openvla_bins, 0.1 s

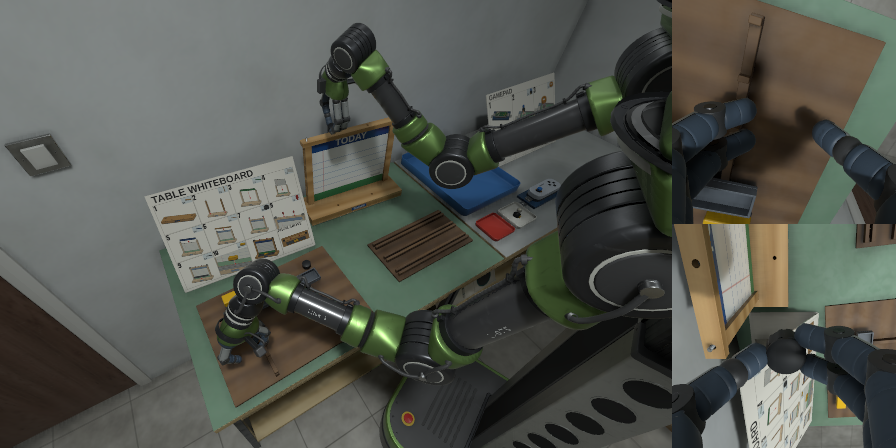R -9 -271 917, -4 65 76, 51 67 -55, 18, tips 0 -19 145, 12 16 147, -12 17 146. L -209 299 795, -1 68 73, -73 49 -47, 37, tips 0 28 145, 12 -27 146, -12 -27 146. Base. Camera 874, 1 -68 -73

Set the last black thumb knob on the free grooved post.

128 128 128 128 128 128 6 128 128 128 128 128 128 128 128 128 128 128 128 128 128 128 76 128 128 128 128 128 128 128 128 128 128 126 125
